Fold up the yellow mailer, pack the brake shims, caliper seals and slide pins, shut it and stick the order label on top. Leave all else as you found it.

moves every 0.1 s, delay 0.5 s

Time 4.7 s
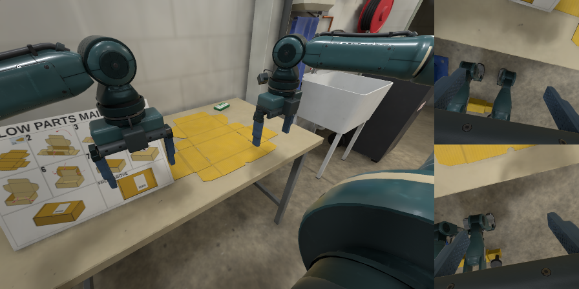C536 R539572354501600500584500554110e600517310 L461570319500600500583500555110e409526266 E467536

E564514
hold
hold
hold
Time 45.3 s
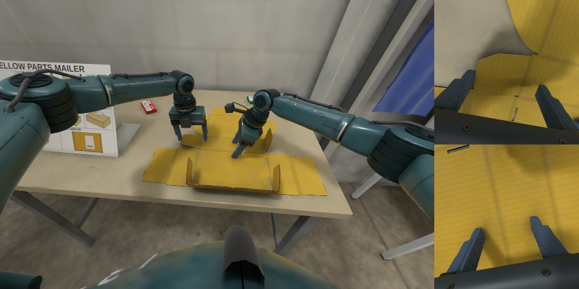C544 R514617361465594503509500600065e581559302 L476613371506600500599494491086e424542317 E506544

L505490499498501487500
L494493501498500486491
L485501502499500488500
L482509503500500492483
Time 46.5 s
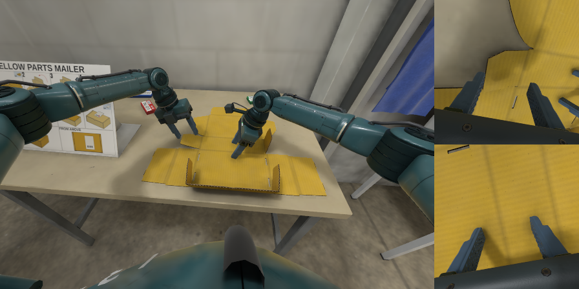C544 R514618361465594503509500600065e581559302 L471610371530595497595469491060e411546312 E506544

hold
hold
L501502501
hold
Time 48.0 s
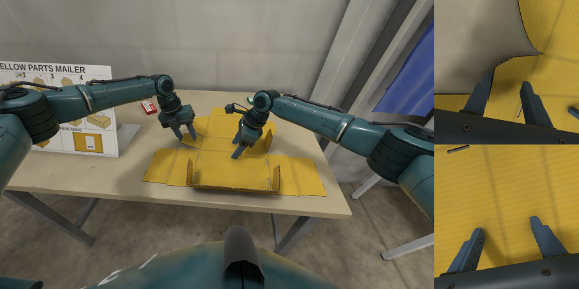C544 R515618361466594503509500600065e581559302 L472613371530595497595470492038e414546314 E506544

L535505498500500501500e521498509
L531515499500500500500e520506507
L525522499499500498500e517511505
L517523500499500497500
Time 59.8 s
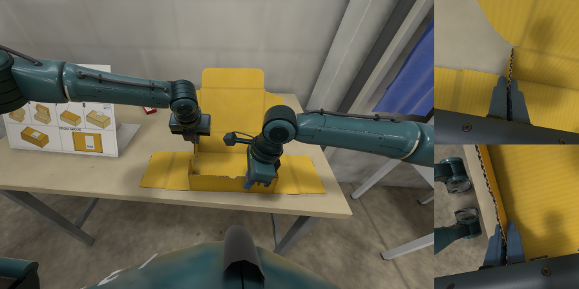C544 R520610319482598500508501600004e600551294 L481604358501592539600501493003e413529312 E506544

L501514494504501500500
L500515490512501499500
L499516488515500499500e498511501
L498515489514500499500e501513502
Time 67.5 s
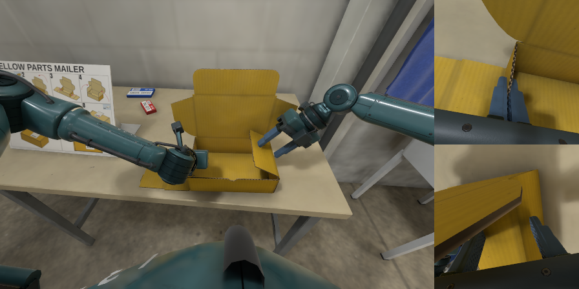C544 R536599342442582503582558497064e614547281 L480609349504565576600500495002e411538312 E506544

R499512501505501483500
R500514501507501484494
R501516501511501487500
R501518501515501492490
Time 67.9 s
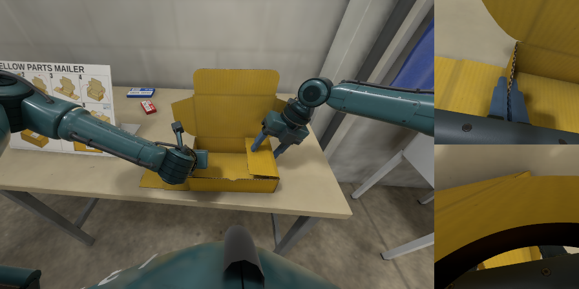C544 R534602342467595502594533497064e606539289 L480609349504565576600500495002e411538312 E506544

R503519501517501496500
R502518500517500499490
R504516500517500499490
R503515499515500500490
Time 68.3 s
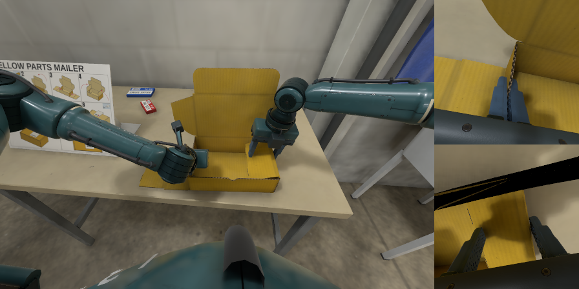C544 R534605342493599510600507496060e598534295 L480609349504565576600500495002e411538312 E506544

R504508500509500500490e507503496
R503503499503500501490
R504501499500500500490
R504500499499500500490
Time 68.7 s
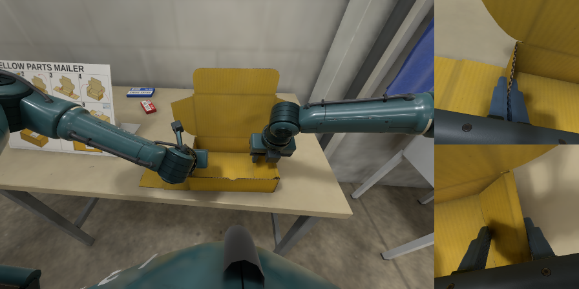C544 R536611342502594534600499496043e599534294 L480609349504565576600500495002e411538312 E506544

R505501499499500499490
R506502500499500498490
R505503500499500498490
R503504500499500498492
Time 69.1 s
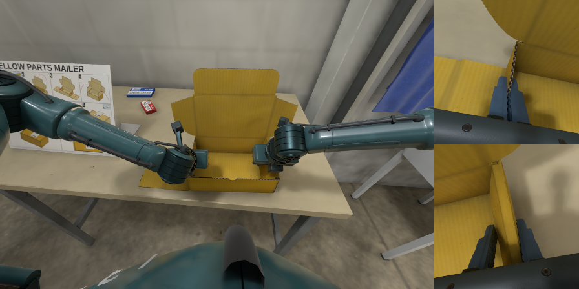C544 R538614342502588547600500497028e602536292 L480609349504565576600500495002e411538312 E506544

R502504500499500498494
R501504500499500499495
R500504500499500500495
hold
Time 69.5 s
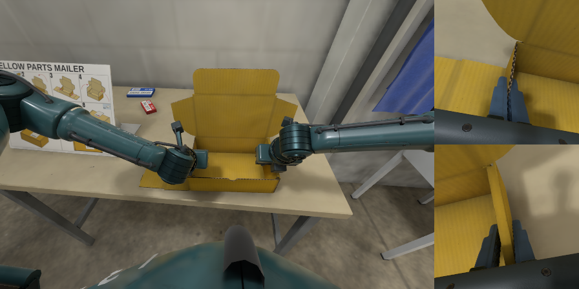C544 R540613342500588547600502497017e604536290 L480609349504565576600500495002e411538312 E506544

hold
R500509500499500500508 L499508500500499500508
R501514500 L500507502
R501519500 L500506502
R501520500 L500506502500500500500
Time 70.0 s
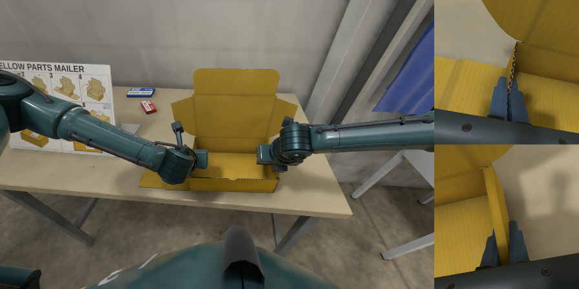C544 R540613342502588548600500497009e604536291 L480609349504565576600500495002e411538312 E506544

R501518500499500500508
R501517501
hold
hold
R502511501
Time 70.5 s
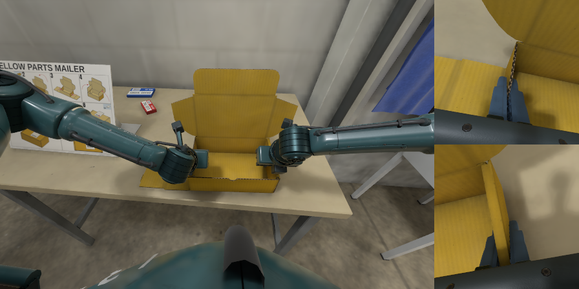C544 R541615342502588548600500497010e604537291 L480609350503565576600500495002e412538313 E506544

R505507500 L502506502
R517506499e512499490 L514506500e516502507
R531506498e521499482 L528506499e530505511
R539506498e527500476 L536506498e536509511
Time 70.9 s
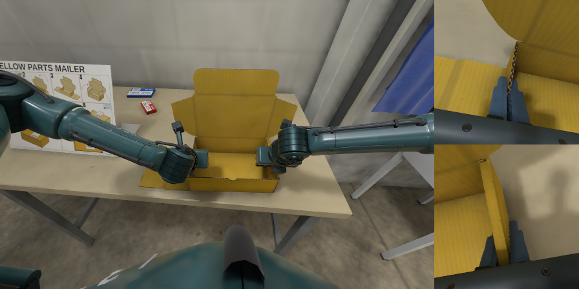C544 R541616342502589546600499497010e604537292 L480609350504565576600500495003e412538313 E506544

R540506498e527500474 L537506497e536508509
R540506498 L536506497e536508508
R540506498 L536506497e535509506
R540506498 L536506497e534508505
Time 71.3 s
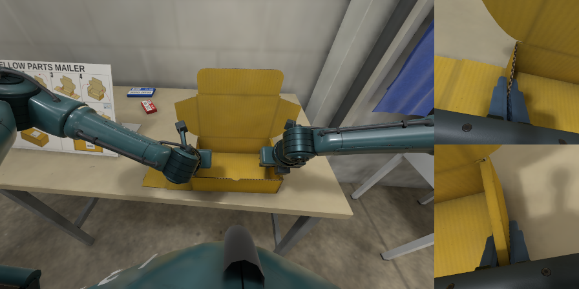C544 R545615341502589546600500496010e606536290 L484609349504565576600500495003e414538313 E506544

R539506498 L535506497
R535506498 L531506497
R530506498 L526506497
R527506499 L522506498
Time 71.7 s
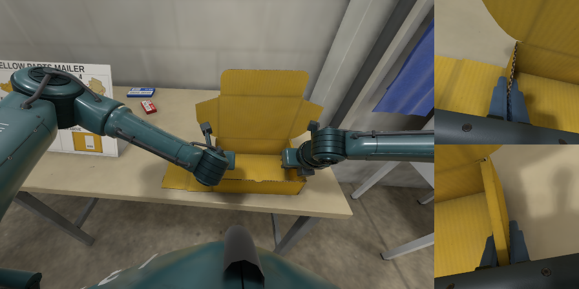C544 R560615340502589546600500497010e616535280 L500609348503565576600500496003e429540318 E506544

R524506499 L520506498
R517506500 L513506499
hold
hold
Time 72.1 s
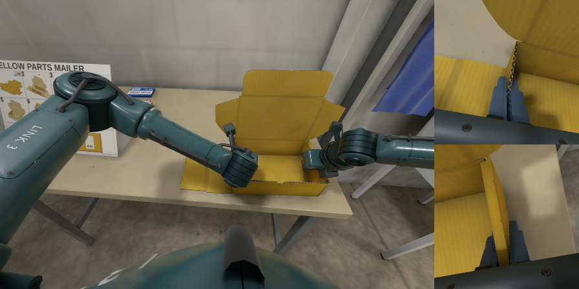C544 R573615339502589546600500497010e623535269 L513609347503565576600500496003e443543319 E506544

hold
R503506501501501500490 L500503500500500500510e501498500
R502506501 L500497500499500500500e500495500
Re500501500 L500479500494501499500e491484501
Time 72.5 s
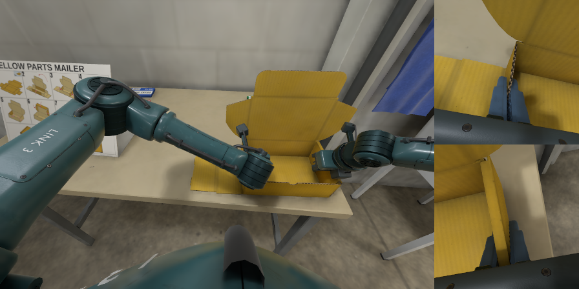C544 R580615338502589546600500497010e627536263 L520609346503565576600500496003e450545319 E506544

L498460501488501498500e482474500
Re501503498 L495459500485501497500e475476500
L490467498485501495500e470484499
L480480496484502490500e454492496
L471489493482504485503
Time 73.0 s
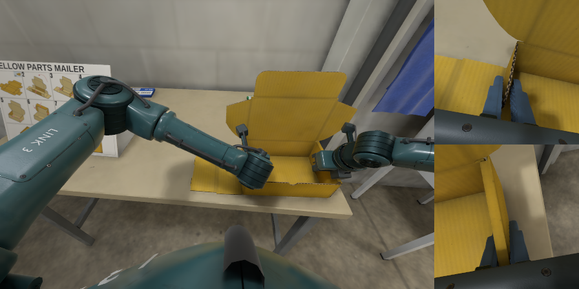C544 R580616338502589546600500497009e627536263 L520609346503566575600500496013e449544319 E506544

R502506501502501503500 L464492492480505481500
R502506501502501506500 L459493491479506478494
R503506501502500508500 L456499492480507478500
R503505501502500508500 L455503496482507477493
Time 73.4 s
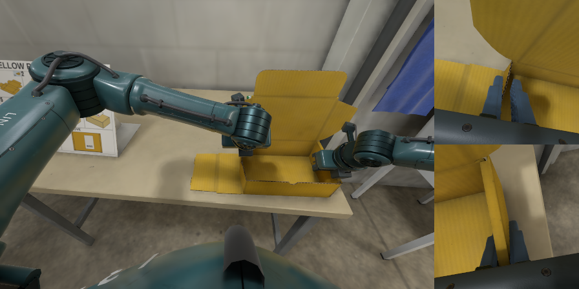C544 R580616338502589546600500496009e626536263 L517593345508579561600494495013e439535318 E506544

R502505501502501508500 L454510501485508477500e445524455
R502505501502501507500 L453515505488508478495e457521457
R502505501 L455518506489508479500
L461519506491507480500
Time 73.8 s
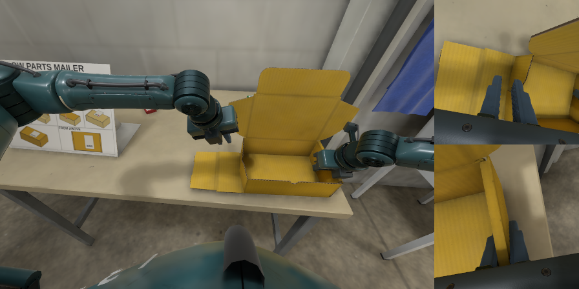C544 R580615338498589546600504496009e627536261 L502588342534587535594466494014e409538311 E506544

L474522505494506483500
L487526503496504488500
L502530502498502492500
L512530501499501494500
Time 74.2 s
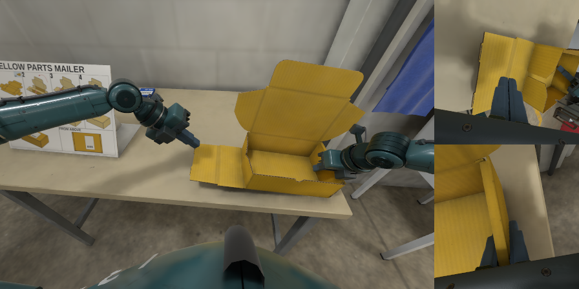C544 R580616338489588546599515496009e629537258 L482592341564576510577436496000e385548293 E506544

L520525500
L526515499500500499500
L530506499e511503512
L529502499
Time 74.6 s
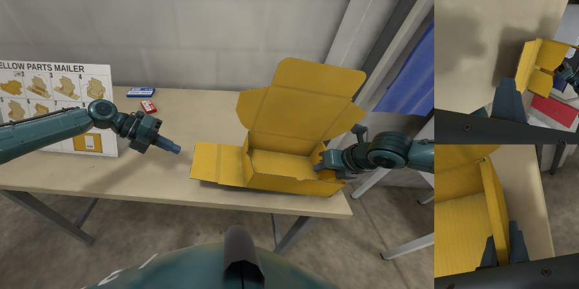C544 R580616338488588546599515496009e629537257 L469602343581558497558419498000e381557285 E506544

R502506501501500498500 L518499500
R501506501501500495500 L507498500
R501506501501500493500 L505488500
R501506501501500493500 L509477500
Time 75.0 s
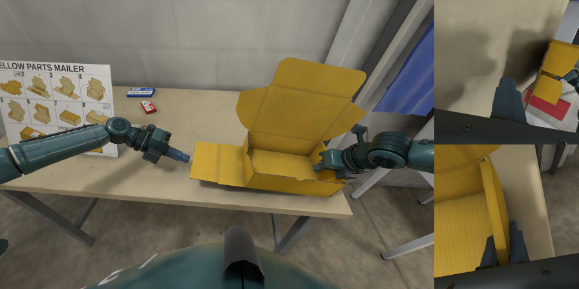C544 R580616338488588546599515496009e629537257 L477612343585553496553415498000e385564288 E506544

R501506501501500493500 L513472499
R501506501501500493500 L515473499
R501506501501500495500 L519474499
L519478500
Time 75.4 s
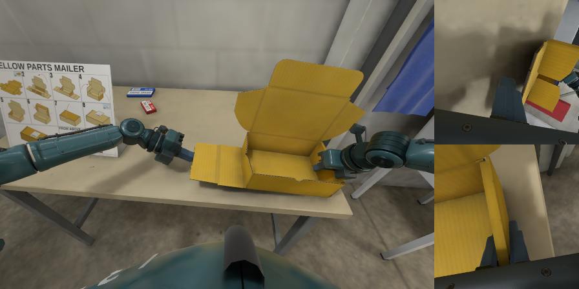C544 R580615338491588546599512496009e629537259 L485612342585553496553415498000e388564292 E506544

L513486500
hold
hold
hold
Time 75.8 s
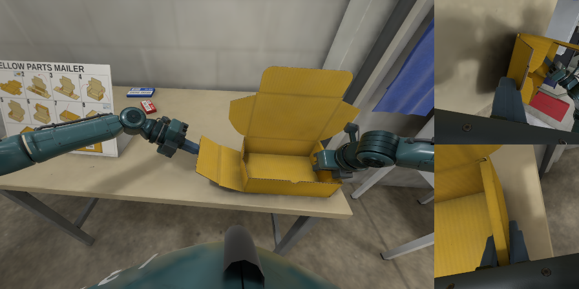C544 R580615338500589546600502496009e627536262 L490601342585553496553415498000e389561294 E506544

L507498500500500500513
L515495500500500500527e508496508
L521494500e511495511
L522496500500501500532e512497511
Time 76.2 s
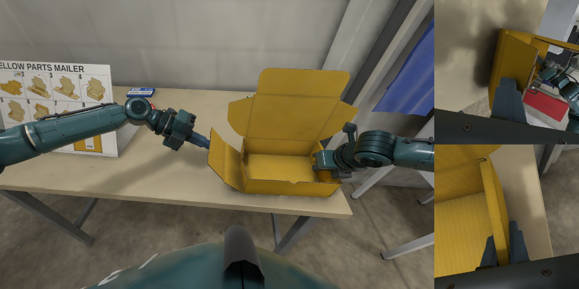C544 R580615338501589546600501496009e627536262 L495595342584553496553416498000e391558297 E506544

L523498500e515499512
L524500499500500500526e515500511
L524502499500500501500e516497512
L525505499500500504517
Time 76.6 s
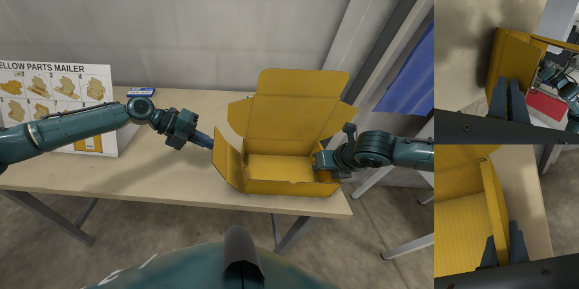C544 R580616338502589546600500496009e627536263 L498594342585553496553415498008e393558298 E506544

L525508499500500509500
L523511499500500514503
L517512499500500517500
L512512499501500518500
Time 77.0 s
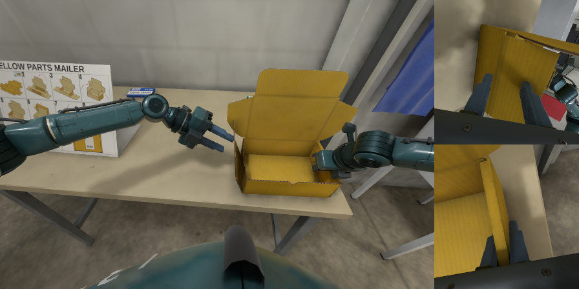C544 R580616338502589546600500496009e627536263 L508592341585553496553415497044e399557303 E506544

L510512499501500519500
L509511500501500519500
L508510500501501519500
L507509500501501519500
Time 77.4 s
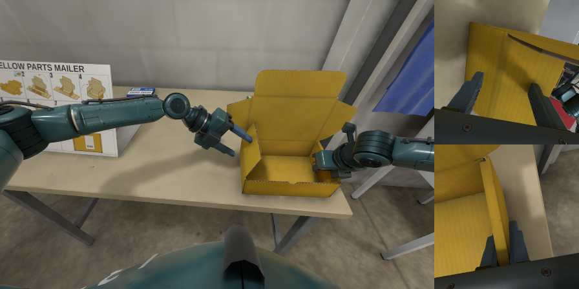C544 R580616338502589546600500496009e627536263 L518595341578563496563422497064e409552310 E506544

L506508499500500519500e536481505
L504508500501500519500e537481503
L502509500503500519500
L502511500504499518500
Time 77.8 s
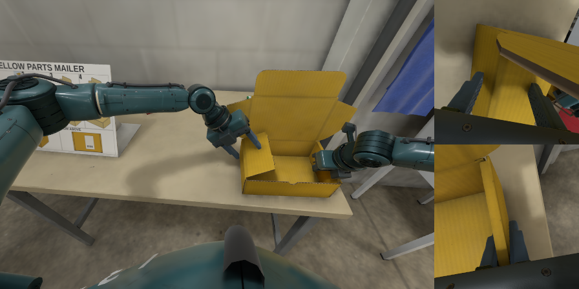C544 R580616338502589546600500496009e627536263 L523599341558582497581442497064e422542316 E506544

L501512500506499517500
L500513500509499516494
L499515501513499512500
L497518501516499508489
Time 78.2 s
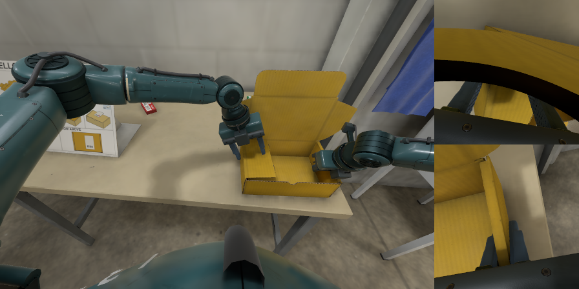C544 R580616338502589546600500496009e627536263 L525602341533594498594467495064e437534318 E506544

L496517501518499504500
L496516500518500500487e510489496
L494513501517500499500e509489496
L495511500514500499488e506496498
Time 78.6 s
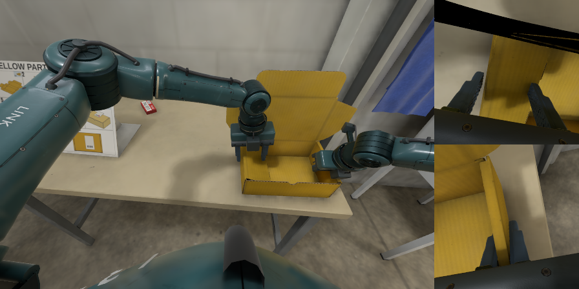C544 R580616338502589546600500496009e627536263 L525607341509599508600492495060e451530318 E506544

L495506500509500500500e502498499
L495502500503500500490
L494501500
L493501500499500501490
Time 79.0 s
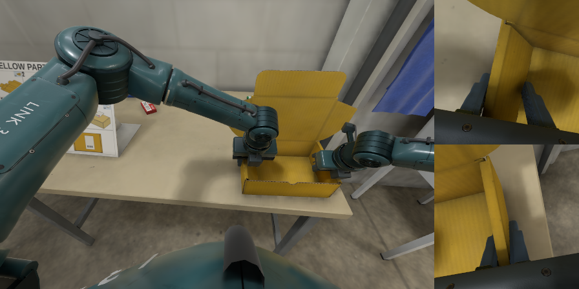C544 R580616338502589546600500496009e627536263 L523612341501594534600500496041e456526316 E506544

L493501501499500502490
L492502501499500502490
L493503501499500502491
L495504501499500502493
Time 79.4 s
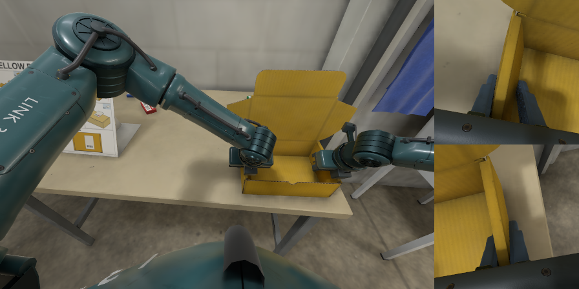C544 R580615338502589546600500496009e627536263 L522614341503588548600499496027e457523315 E506544

L497504501499500502495
L497504501499500502495
L497504501499500501495
hold
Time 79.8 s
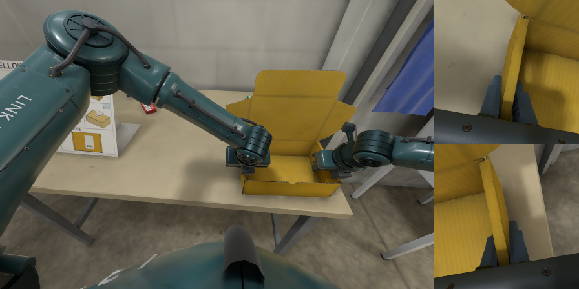C544 R580615338502589546600500496009e626536263 L520613341504588547600498495014e455523316 E506544

hold
R502511500501501500508e500502501 L498509502499500500508
R502516500e499503503 L498514502
R502517500 L498519503
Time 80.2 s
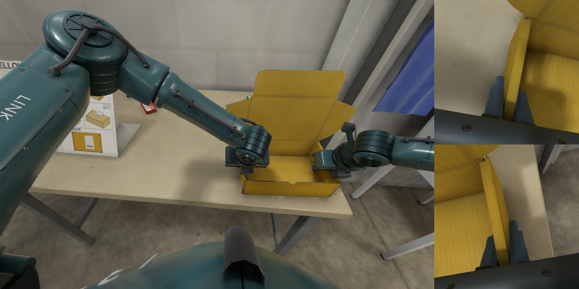C544 R580615338502589546600500496009e626536263 L519613341503588547600499496009e455523316 E506544

R502517500 L498520503
L498519503499501500508
L498518504
hold
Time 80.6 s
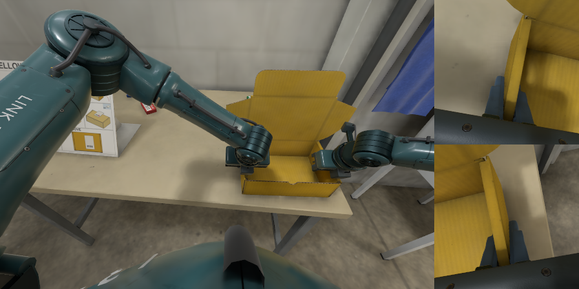C544 R580616338502589546600500496009e626536264 L519614341502588547600500496009e456523316 E506544

hold
R502511500 L498511504
R502506503 L499506506
R506505516 L503504519502500500500
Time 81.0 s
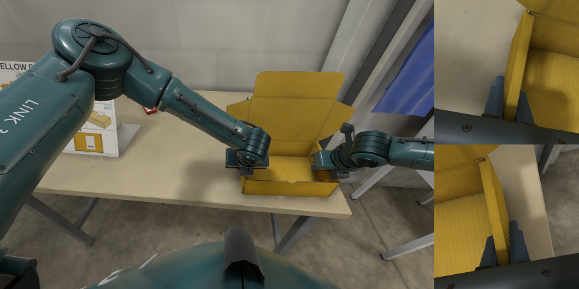C544 R580616339502589546600499496010e626536265 L519616341502589546600500496010e456525317 E506544

R510505532 L508504535e506509501
R513505539 L510504541e511509500
R513505539502500500500 L511504541
R513505539 L511504540
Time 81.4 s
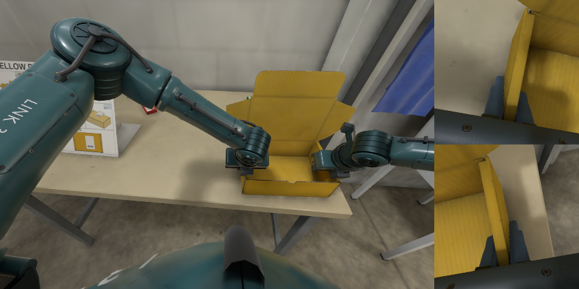C544 R580616338502589546600500496010e626536264 L519616341502589545600500496009e456525316 E506544

R513504538e487501519 L511504539
R512504534 L510504535
R510504529 L508504531
R508504524 L507504526
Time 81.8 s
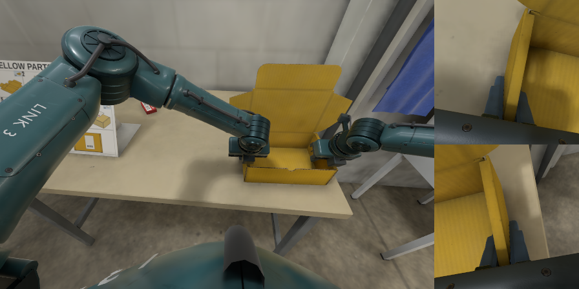C544 R583616350502589545600500496010e623535269 L522616353502589545600500495009e457527316 E506544

R507504521502500500510 L506504522502499499510
R505504513 L503503514
R503504506502500500509 L501503507502499500509
R502504502
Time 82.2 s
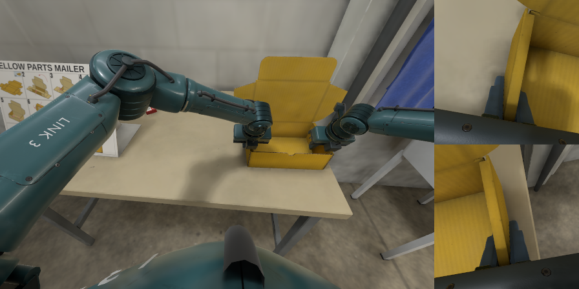C544 R588616365502589545600500496010e617535278 L527616367502589545600500495009e462534316 E506544

R502502502 L500502502
R501491501 L500491501
R501478500 L500478501500500500500e495483499
R501466498499500501500 L499466498498500500500e494477499
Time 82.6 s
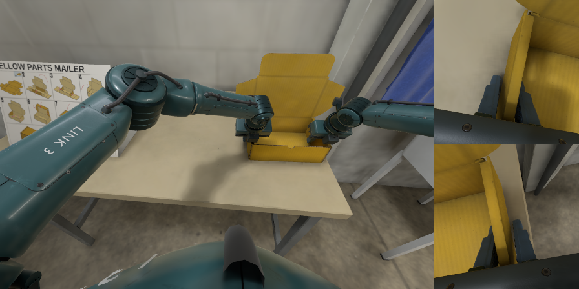C544 R589616371502589546600500495022e614537282 L529616374502589546600500496022e466539315 E506544

R501462495497499501503 L498462495497500500500e493476499
R501462495496499500500 L498462495496500500500
R501463491495500500500e502483493 L495463494495500500508
R502473471493501500500e510484482 L479471493496499500500
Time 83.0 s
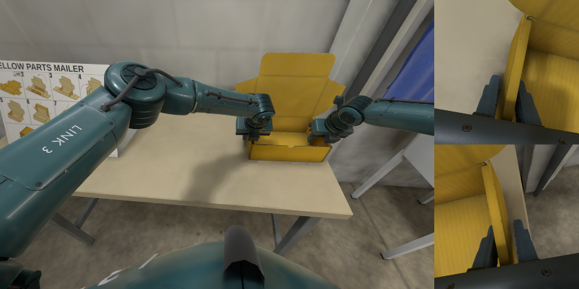C545 R589613371503589546600500495022e614536281 L528613374502589546600500496022e466538315 E506544

R502485450492501501500e519490470 L461480492497499500514
R502491441492501501500e522494463 L453485491498498500500
R501491440492501500504e520497462 L451487493498497500508
R501491440491501500500e519501461 L450490499499495501500
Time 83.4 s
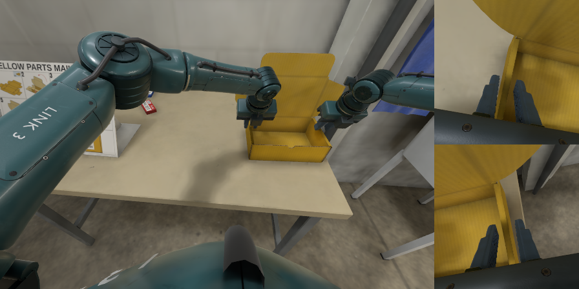C544 R590597369502591542600500496025e616530278 L528597372502591542600500496022e463528315 E506544

R502492440491502501500e517505461 L450493507501492501510
R502492439491502501500 L452497516504488501500
R501492443491501500500 L453501523505484501511
R501495465 L455503528506483502500e488500498
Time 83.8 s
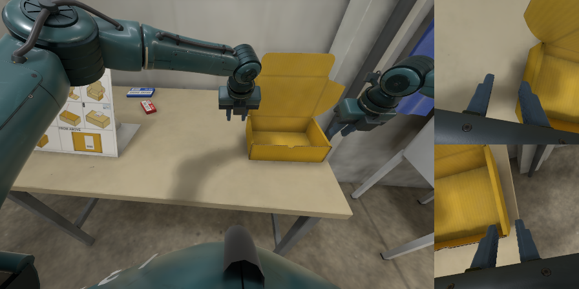C544 R591589348502595532600500494026e623525266 L512588369501592539600499498040e448519315 E506544

R501499487 L455504530506483502511e492501499
L456503530507483502500
L459503527506484501500
L475502516504490501500
